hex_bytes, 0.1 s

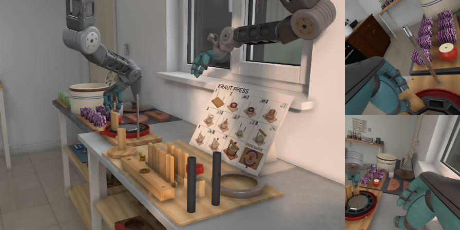R 99 154 1450, -45 89 5, -28 -20 94, 20, tips 15 29 124, 23 64 125, 6 64 126, -10 40 66. L -275 342 1585, -1 100 0, 91 1 -42, 15, tips 15 -31 124, 24 -61 125, 6 -61 125, -10 -43 56. Base. Camera 466, 0 22 97, 100 0 0

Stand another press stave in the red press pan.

800800800800800800CAF800800800800800800800800800800800800801805800800800800B9C800800800800800800800800800800809818800800800
